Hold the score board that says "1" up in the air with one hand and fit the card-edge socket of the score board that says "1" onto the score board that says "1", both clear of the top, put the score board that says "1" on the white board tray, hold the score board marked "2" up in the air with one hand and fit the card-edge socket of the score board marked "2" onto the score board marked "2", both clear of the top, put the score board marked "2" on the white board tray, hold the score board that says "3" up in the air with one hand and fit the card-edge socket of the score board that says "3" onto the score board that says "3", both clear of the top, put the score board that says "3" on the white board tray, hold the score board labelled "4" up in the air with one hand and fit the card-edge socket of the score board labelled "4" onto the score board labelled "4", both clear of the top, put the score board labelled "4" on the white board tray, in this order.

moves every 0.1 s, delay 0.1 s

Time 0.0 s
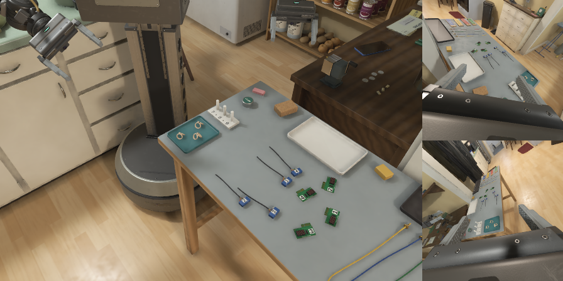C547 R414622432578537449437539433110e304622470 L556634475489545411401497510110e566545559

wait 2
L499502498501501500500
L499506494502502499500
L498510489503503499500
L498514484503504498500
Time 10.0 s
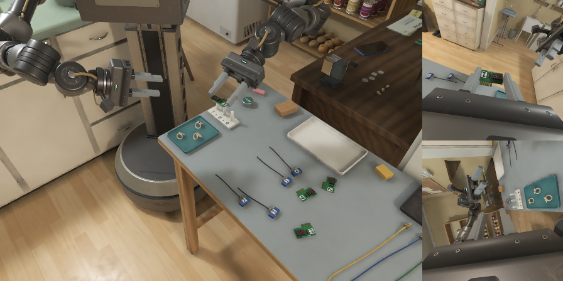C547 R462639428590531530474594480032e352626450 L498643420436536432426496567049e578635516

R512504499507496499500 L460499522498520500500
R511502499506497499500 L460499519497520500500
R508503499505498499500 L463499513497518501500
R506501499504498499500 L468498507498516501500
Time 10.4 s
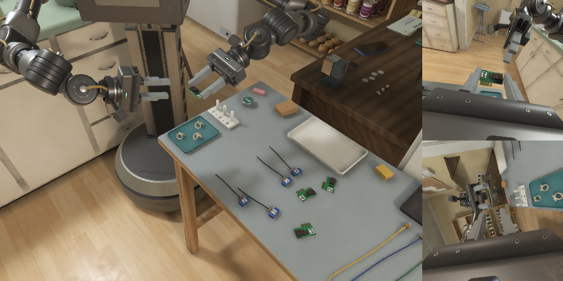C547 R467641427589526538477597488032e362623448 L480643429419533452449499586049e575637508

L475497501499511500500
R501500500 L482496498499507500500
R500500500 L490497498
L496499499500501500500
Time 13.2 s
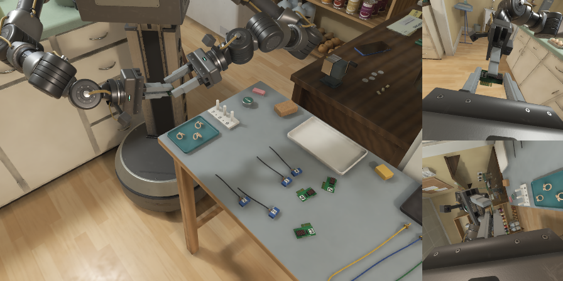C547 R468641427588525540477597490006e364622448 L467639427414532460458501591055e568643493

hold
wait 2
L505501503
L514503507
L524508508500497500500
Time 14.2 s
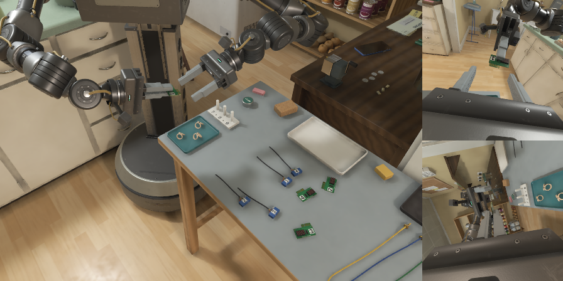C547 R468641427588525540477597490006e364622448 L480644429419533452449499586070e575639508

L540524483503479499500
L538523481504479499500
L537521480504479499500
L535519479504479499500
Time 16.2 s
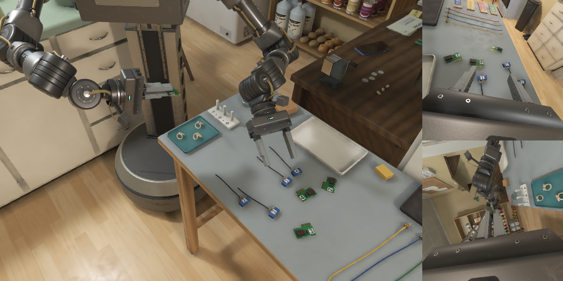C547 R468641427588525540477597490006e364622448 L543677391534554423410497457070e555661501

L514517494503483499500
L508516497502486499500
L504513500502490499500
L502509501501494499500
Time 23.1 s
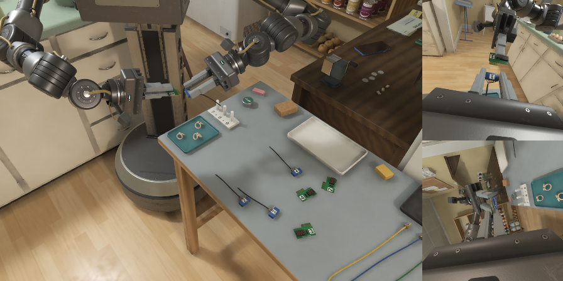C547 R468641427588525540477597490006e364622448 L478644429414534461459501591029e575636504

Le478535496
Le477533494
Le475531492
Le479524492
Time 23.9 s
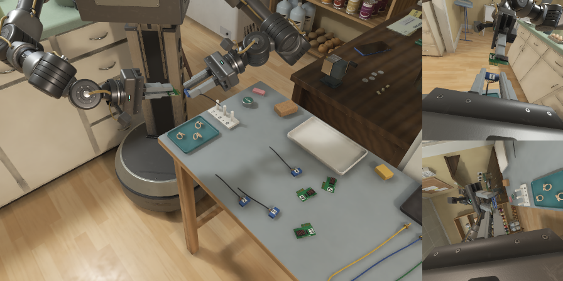C547 R468641427588525540477597490006e364622448 L478644429414534461459501591029e562654501

L494496498502499496500
L492495498503499496500
L493495498502499496500
L494496498
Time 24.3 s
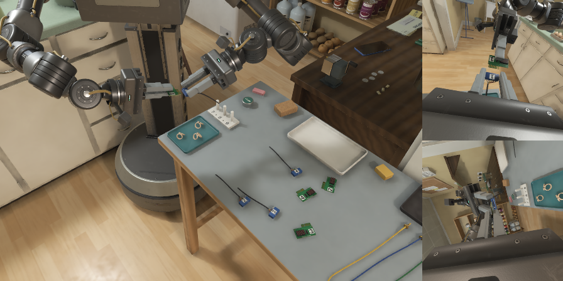C547 R468641427588525540477597490006e364622448 L476643428416538461458500591029e563651496

L495497498
L494499498501500500500
L494498497
L493498497
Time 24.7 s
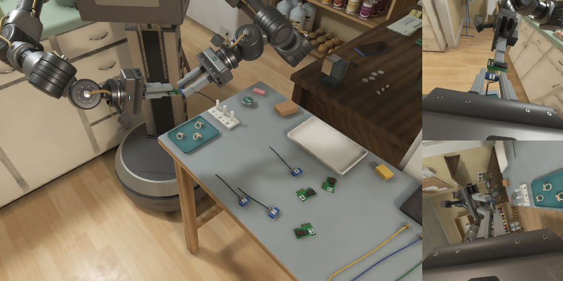C547 R468641427588525540477597490006e364622448 L474642427417540461457500591029e562650492

L492497497e499497493
L491497497e501495494
L491497497e502494494
L493498497
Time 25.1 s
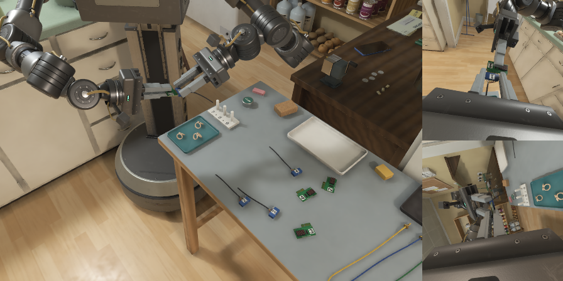C547 R467641427588525539477597490006e364622448 L472641426418541461457500590029e562648489

hold
L499499500
L502500502
L503501503
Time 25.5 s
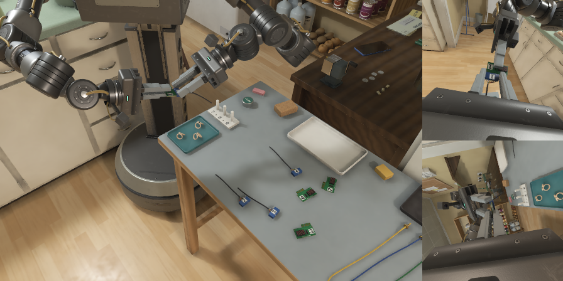C547 R467641426588525539477597490006e364622448 L471641426418541461457500591029e563647489

L503501502
hold
hold
hold
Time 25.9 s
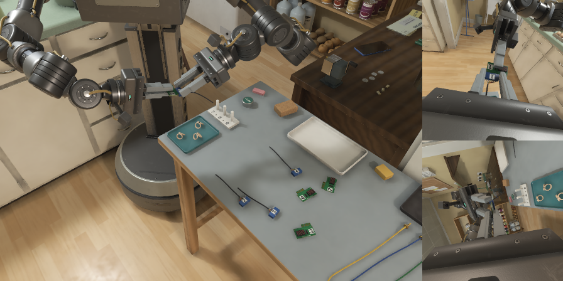C547 R468641427588525540477597490006e364622448 L472641427417540461458500591029e563647491

R499499500500500500526
hold
hold
R499500500 L500500501
hold
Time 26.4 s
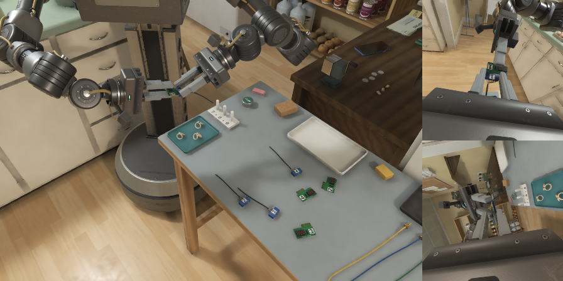C547 R468641427588525539477597490027e364622448 L473641427417540461458500591029e563647491

hold
L505501502
L514504506500499500500
L526508506501496500500
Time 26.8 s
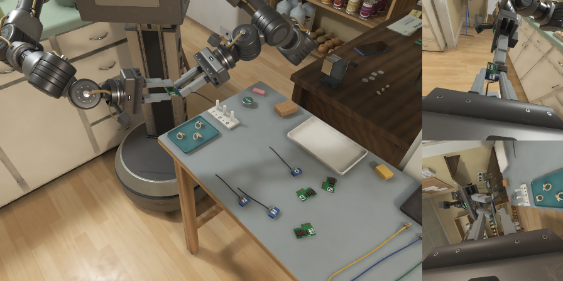C547 R468641427588525540477597490032e364622448 L473641427417540461458500591029e564647492

L536512502503490499500
L544514494505485499500
L548516487506482499500
L548516482506481499500
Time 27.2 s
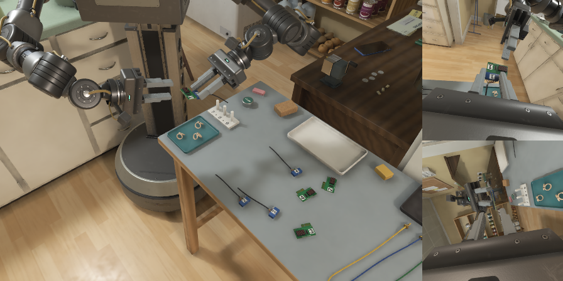C547 R468641427588525540477597490032e364622448 L486646428423543453447497585029e570645504

R500500500 L547516480506480498500
L547515481507479498500e503499513
L545514483506479498500
L544514484506479498500
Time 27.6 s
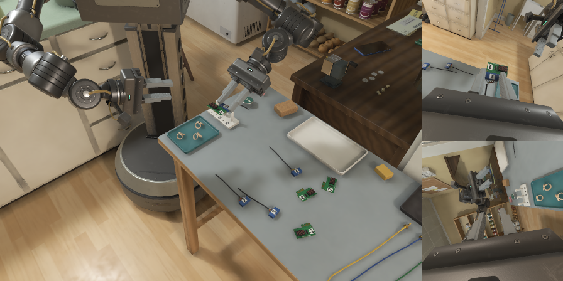C547 R468641427588525540477597490032e364622448 L505652420438549438427491567029e573644512

L543513486507479498500
L542512488507480498500
L542512490507480498500
L541511493506480498500
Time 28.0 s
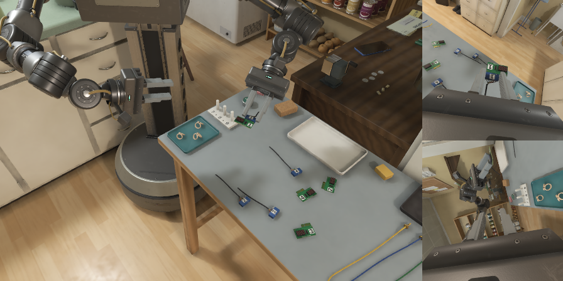C547 R468641427588525540477597490032e364622448 L523657414458556429411488543029e574642515

L541509495506479498500
L540509499506479498500
L539509502507479499500
L539509505507480499500e505491501
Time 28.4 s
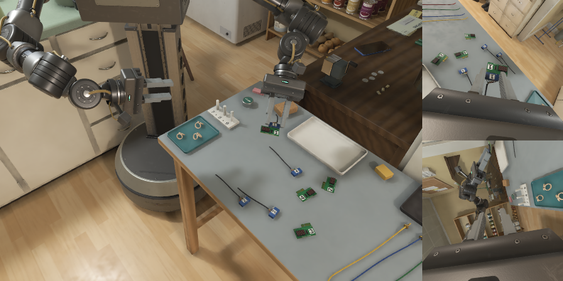C547 R468641427588525540477597490032e364622448 L539661412480563425402488516029e576639517

L538508508507480498500
L535508512507480498500
L533507515506480498500e511475503
L531508519506480498500e513467503
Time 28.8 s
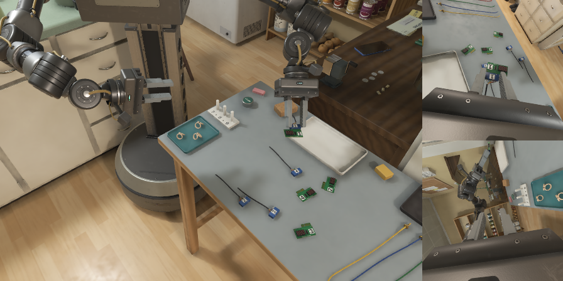C547 R468641427588525540477597490032e364622448 L554665415501570429401489487029e578635517

L528508522507480498500e515460500
L524510524507480498500e513458495
L520513524507480499500e511456490
L515515521506482499500e508458485
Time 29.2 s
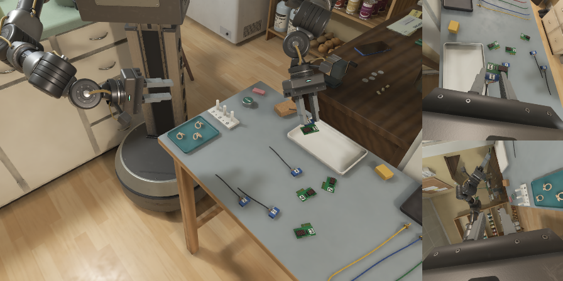C547 R468641427588525540477597490032e364622448 L566668423522576438409493460029e583621518

L510514516505485499500e504466480
L506513512504488499500e501476479
L505512508503490499500e499497484
L504511505503493500500e496514490
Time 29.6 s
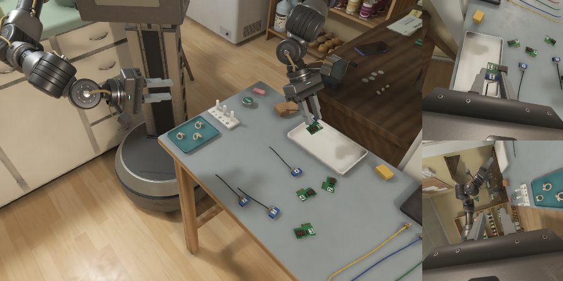C547 R468641427588525539477597490032e364622448 L570674429535579450419498441029e585608511

L501509503502496500500e496518494
hold
hold
hold
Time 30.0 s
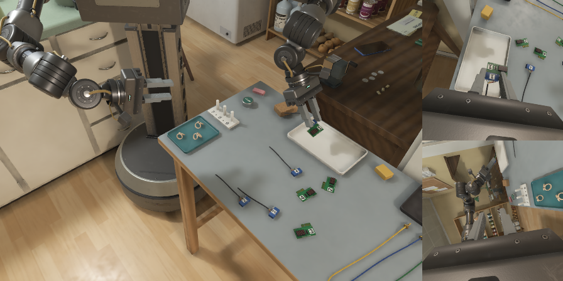C547 R468641427588525540477597490032e364622448 L572677431539580454424500435029e584612508

L499500500
hold
L500501500499500499500
L499503500496500497500e500496502
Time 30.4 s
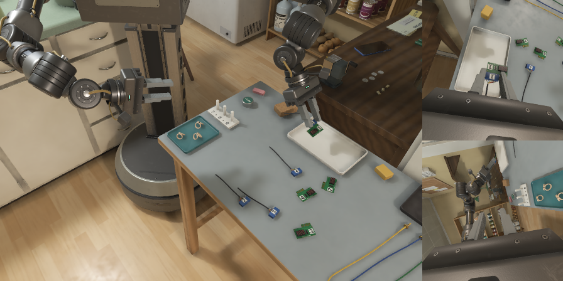C547 R468641427588525540477597490032e364622448 L572677431539580454424500435029e584612508

L499509499494500495500
L501517496493501494500
L504524494494501495500
L506525492495500496500
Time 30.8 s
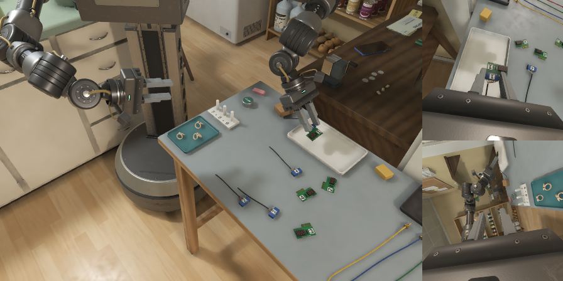C547 R468641427588525540477597490032e364622448 L572684429544573448423500436029e584614511

L507522492496500497500
L506517493497500498500
L505511495498500498500
L502506497
